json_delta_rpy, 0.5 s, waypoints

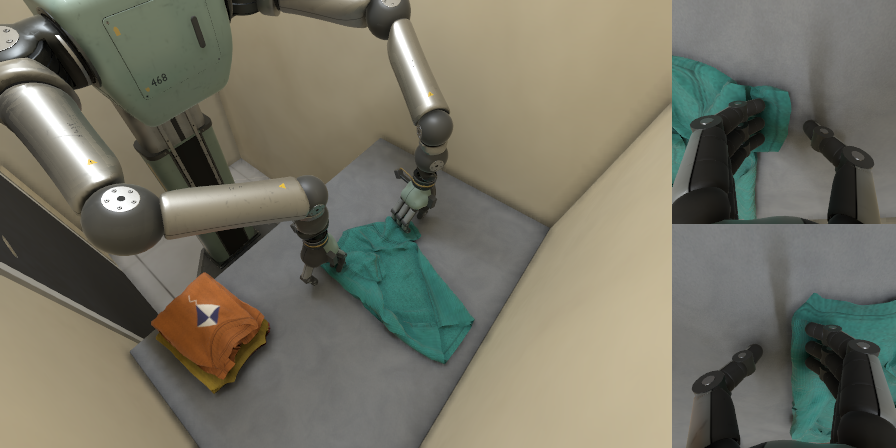R 530 -29 25, 9 1 -100, 6 100 1, 49, tips 0 -34 145, 23 33 147, 0 33 147, -23 33 147. L 620 261 24, 2 -6 -100, 34 94 -5, 45, tips 0 32 145, 23 -30 147, 0 -30 147, -23 -30 147. Base. Camera 805 -291 785, -37 43 -82, 77 64 -2

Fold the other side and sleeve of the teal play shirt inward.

{"right": {"position": {"x": -1.3, "y": -14.1, "z": 0.0}, "thumb": {"thumb_x": 0.0, "thumb_y": -0.2, "thumb_z": 0.0}, "index": {"index_x": 0.0, "index_y": -0.2, "index_z": 0.0}, "middle": {"middle_x": 0.0, "middle_y": -0.1, "middle_z": 0.0}, "ring": {"ring_x": 0.0, "ring_y": -0.1, "ring_z": 0.0}}, "left": {"position": {"x": -0.2, "y": 1.0, "z": -0.4}, "rotation": {"roll": 0.1, "pitch": -0.2, "yaw": 0.1}, "thumb": {"thumb_x": 0.0, "thumb_y": -0.3, "thumb_z": -0.1}, "index": {"index_x": 0.0, "index_y": 0.4, "index_z": -0.1}, "middle": {"middle_x": 0.0, "middle_y": -0.1, "middle_z": -0.1}, "ring": {"ring_x": 0.0, "ring_y": 0.7, "ring_z": -0.1}}, "base": {"forward": -0.3, "left": 0.0, "turn_left": 0.0}}
